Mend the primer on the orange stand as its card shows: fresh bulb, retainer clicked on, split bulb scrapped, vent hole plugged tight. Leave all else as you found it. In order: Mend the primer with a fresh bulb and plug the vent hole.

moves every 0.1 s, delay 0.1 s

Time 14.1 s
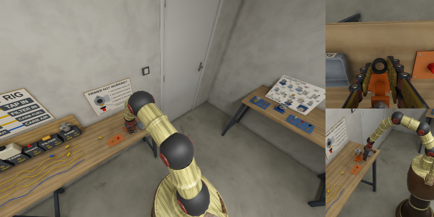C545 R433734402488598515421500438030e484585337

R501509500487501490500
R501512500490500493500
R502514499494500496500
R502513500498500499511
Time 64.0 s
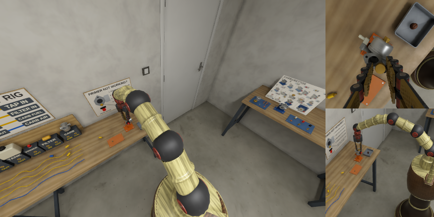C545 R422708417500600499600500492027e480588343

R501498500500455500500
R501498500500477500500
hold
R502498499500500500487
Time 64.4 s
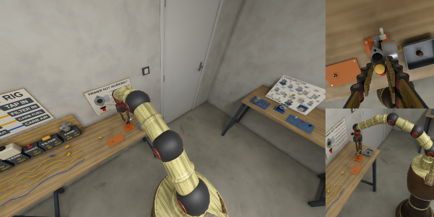C545 R422708417501600499591500542027e479589343

hold
hold
hold
hold
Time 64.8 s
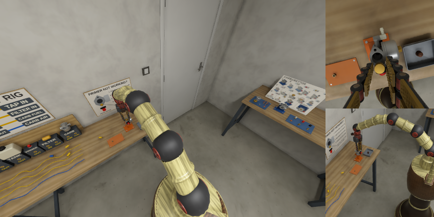C545 R422708417501600499591500542022e479589343

R502498500
hold
hold
R502498500500500501490
R502498500500514501500
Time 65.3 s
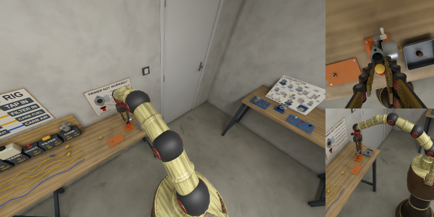C545 R422708417501600499591500542020e479589343

R502498500500537500500
R502498500500554500500
R501498500500559500500
R501498500500559500500
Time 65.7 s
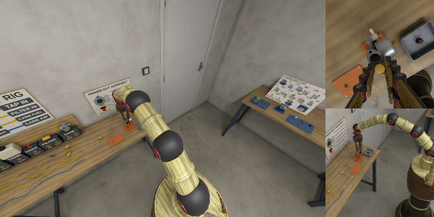C545 R422708417500600499600500500020e480589344

R501498500500559500500
R501498500500559500500
R501498500500559500500
R500498500500560500500
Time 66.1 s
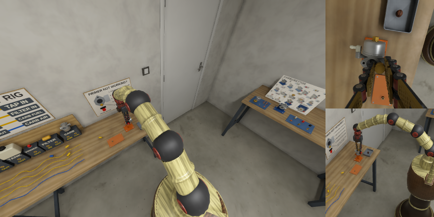C545 R422708417500600499560499420020e479589344

R500498501500560500500
R500498501500560500500
R500498501500559500500
R500498501500559500500
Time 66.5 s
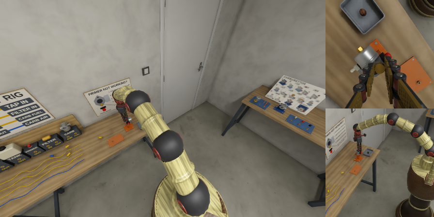C545 R422708417500600499480499402020e479589344

R500498502501559500500
R500498502501560501500
R500498502501560501500
R500498502501560500500
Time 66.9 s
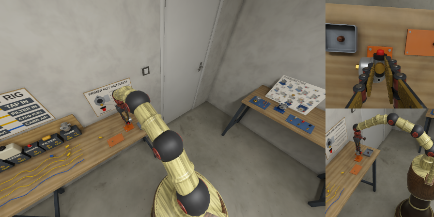C545 R422708417500600499414500449020e479589344

R501498502501559500500
R501498502501559500500
R501498502501559500500
R501498502501560500500
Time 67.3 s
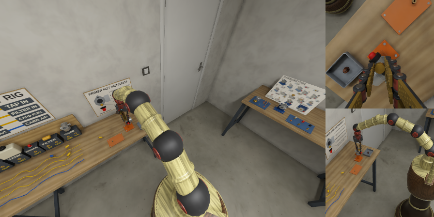C545 R422708417500600499404501529020e479589344

R502498502501560499500
R502498502501560499500
R502498502501559499500
R502498502501559500500
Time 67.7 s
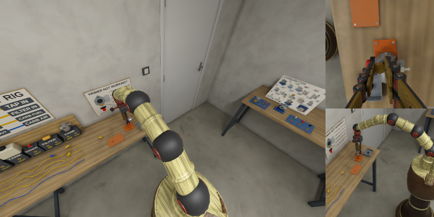C545 R422708417501600499457501591020e479589344

R502498502500559500500
R503498501500560500500
R503498501501559500500
R502498501501545500500
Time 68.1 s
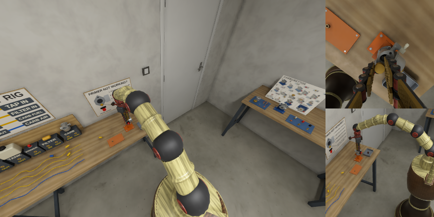C545 R422708417500600499538501592020e480589344

R502498501500523499500
hold
hold
R502498499500500500500
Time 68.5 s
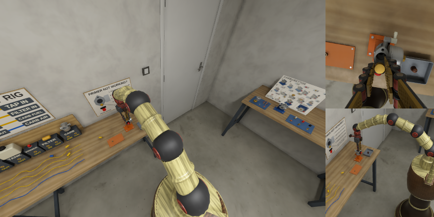C545 R422708417501600498565501576020e479589344

hold
hold
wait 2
R502498499500500500510
R502498499500500500507
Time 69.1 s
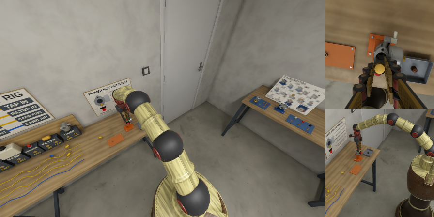C545 R422708417500600498565501576020e480589343

hold
hold
hold
hold
R501498500501489500500
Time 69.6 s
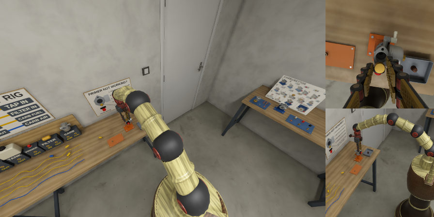C545 R422708417501600498565501576027e479589343

R502498501501467501500
R502498500500448501500
R502498500500441500500
R502498500500441500500
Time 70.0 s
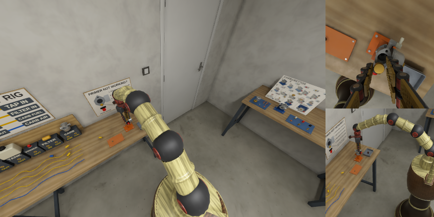C545 R422708417500600499520501598027e479589343

R502498499500441500500
R502499499500440500500
R501498499500440501500
R502498500500441501500
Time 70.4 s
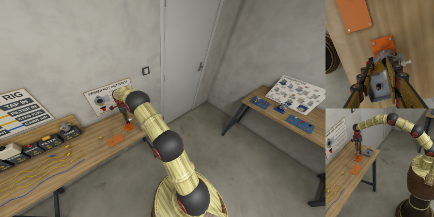C545 R422708417501600500441501581027e479589343

R502498500500441500500
R502499500500440500500
R501499499500440500500
R502498499500441500500
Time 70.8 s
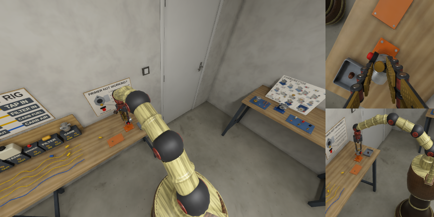C545 R422708417500600500401500510027e480589343

R502498499500441500500
R502498500500440500500
R501499500500440500500
R501498500500441500500
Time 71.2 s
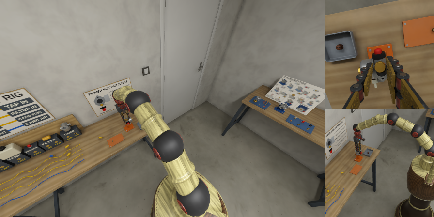C545 R422708417500600500426500433027e480589343

R501498499500441501500
R502498499500441501500
R502498499500440500500
R502498500500440500500
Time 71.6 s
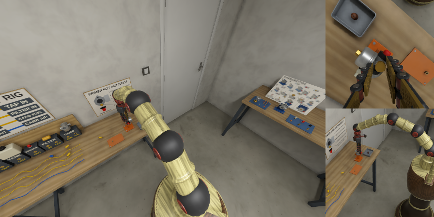C545 R422708417500600499499499400027e480589343

R501498500500440500500
R502499500500441500500
R502498499500441501500
R502498499500441501500
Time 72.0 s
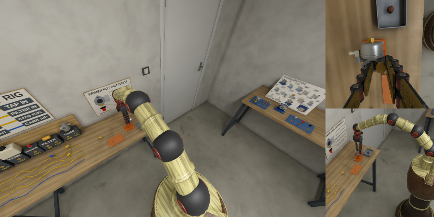C545 R422708417500600499574499432027e480589343

R502498499500440501500
R502499499501440500500
R502499499501441500500
R501498499500451500500
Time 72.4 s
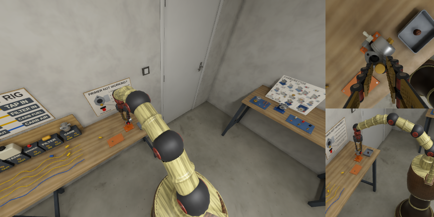C545 R422708417500600499600500499027e480589343

R501498500500473500500
R501498500500491500500
hold
R502498499500500501487
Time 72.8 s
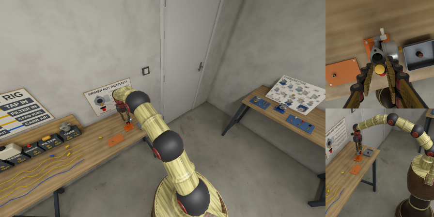C545 R422708417501600499590500543027e479589343

hold
hold
hold
hold
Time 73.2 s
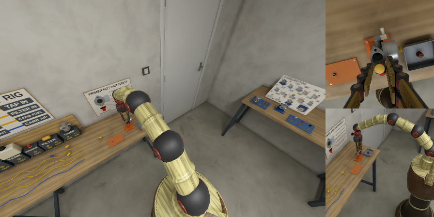C545 R422708417500600499590500543021e480589343

hold
hold
hold
R502498500500511500490
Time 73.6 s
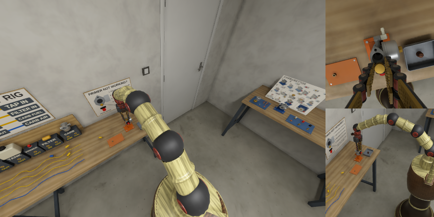C545 R422708417500600499590500543020e480589343

R502498500500533500500
R502498500500551500500
R501498500500558500500
R501498500500559500500
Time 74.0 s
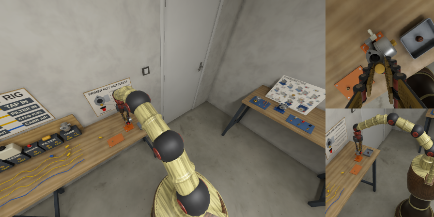C545 R422708417500600499599500484020e480589343

R501498500500559500500
R501498500500560500500
R501498500500560500500
R500498500500560500500
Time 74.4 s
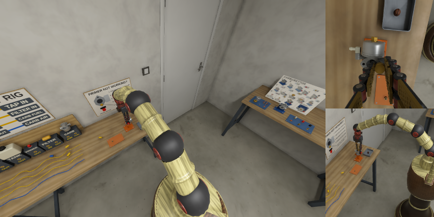C545 R422708417500600500555500416020e480589343

R500498501500559500500
R500498501500559500500
R500498501500559501500
R500498501500560501500
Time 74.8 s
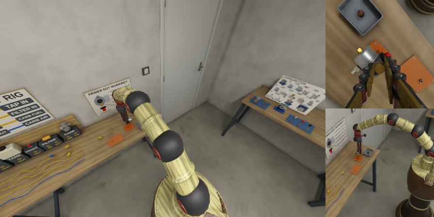C545 R422708417501600500475500403020e479589344

R500498502500560501500
R500498502500560501500
R500498502501559501500
R500498502501559500500
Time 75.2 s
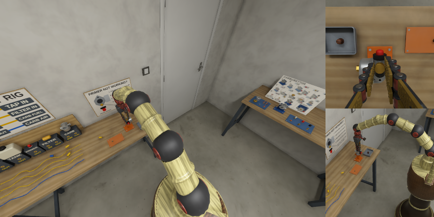C545 R422708417501600499417500445020e479590344

R501498502501559500500
R501498502501560500500
R501498502501560500500
R501498502501560500500
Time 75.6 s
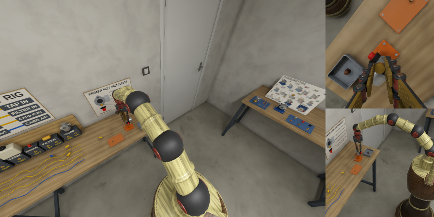C545 R422708417501600499406501534020e479590344

R502498502501559500500
R502498502501559500500
R502498502501560499500
R502498502501560499500
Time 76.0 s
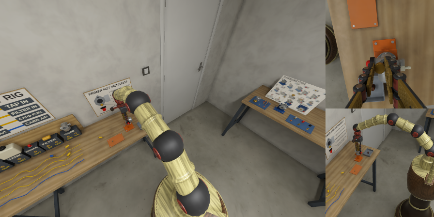C545 R422708417500600499463501593020e480589344

R502498502501559499500
R502498501500559500500
R502498501500560500500
R502498501501549500500
